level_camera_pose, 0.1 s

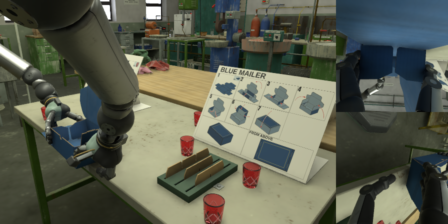R -188 388 625, -34 82 46, -64 -56 53, 59, tips 0 -1 140, 23 76 146, 0 76 145, -23 76 146. L -367 394 907, 60 47 -64, 73 1 68, 126, tips 0 82 142, 23 -72 145, 0 -75 145, -23 -79 143. Base. Camera 1220, 0 33 94, 100 1 0
R453597406466582546436444553059t500500500i500500500m500500500r500500500 L408598477560547436573501568126t500500500i500500500m500500500r500500500 B500500500

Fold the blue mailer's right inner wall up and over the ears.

R452595407469585543434449555059i500501500r500507497 L408599477560548436573501568126t500491504i500510503m500501500r500501500
